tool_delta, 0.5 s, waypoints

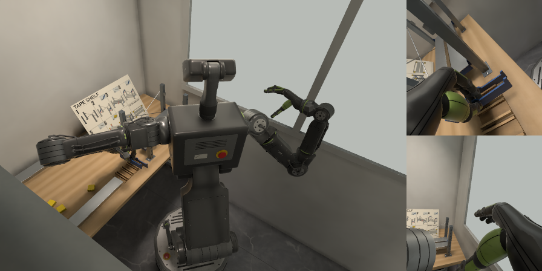R 350 616 880, -72 64 25, -25 -58 78, 96, tips 15 -12 123, 21 106 124, 4 106 125, -13 107 122, -28 104 102. L -305 1010 844, 0 100 1, -53 1 -85, 0, tips 15 -40 124, 23 -54 125, 6 -53 126, -10 -40 62, -21 -39 56. Base. Camera 1863, 6 69 72, 100 -8 0

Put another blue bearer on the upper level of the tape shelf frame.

R500500500500500500500t500500500i500500500 L501499494500502499500t502487495i499506497m500506496r500500496l500500497 B500500500
